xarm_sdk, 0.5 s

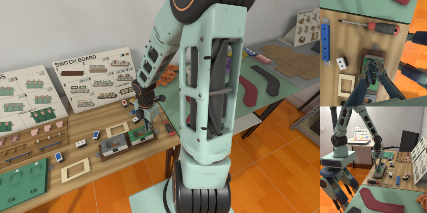R 376 10 73, 0 0 -100, -89 -45 0, 7. Base. Camera -8 106 688, 60 -25 -76, -38 -93 0
arm.set_servo_cartesian([376.3, 9.9, 72.6, -179.9, -0.1, -63.2])
arm.set_gripper_position(45)
base.move(0.0, 0.0, 0.0)

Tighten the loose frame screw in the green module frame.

arm.set_servo_cartesian([376.3, 9.9, 72.8, -179.8, 0.1, -125.1])
arm.set_gripper_position(0)
base.move(-0.1, 0.0, 0.0)
